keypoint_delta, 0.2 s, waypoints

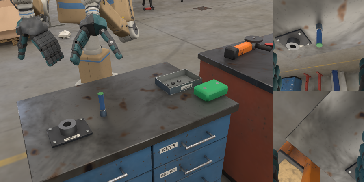R -474 402 1094, 0 100 0, 95 0 -30, 156, tips 0 -96 181, 43 93 184, 14 93 184, -14 93 184, -43 93 184. L -194 393 1032, 6 83 -56, 99 0 11, 156, tips 0 97 180, 43 -93 183, 14 -93 183, -14 -93 183, -43 -93 183. Camera 1514, -3 49 87, 100 6 0

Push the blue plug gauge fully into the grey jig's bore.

R500522500500499500500499501 L500522500
